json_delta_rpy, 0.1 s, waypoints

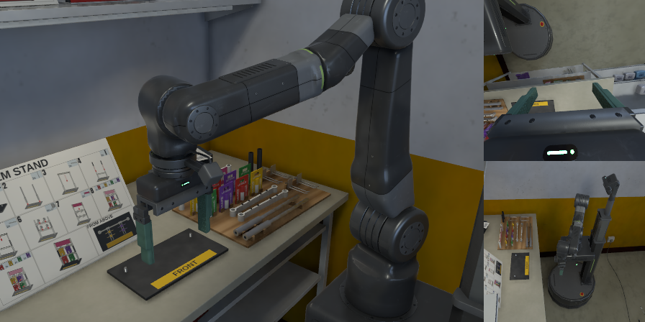R 248 408 309, 0 0 -100, 0 100 0, 110. Base. Camera -237 820 708, 60 -70 -38, -76 -65 1

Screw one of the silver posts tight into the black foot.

{"arm": {"position": {"x": -0.7, "y": 0.4, "z": 0.0}}, "base": {"forward": 27.5, "left": -43.7, "turn_left": 2.4}}
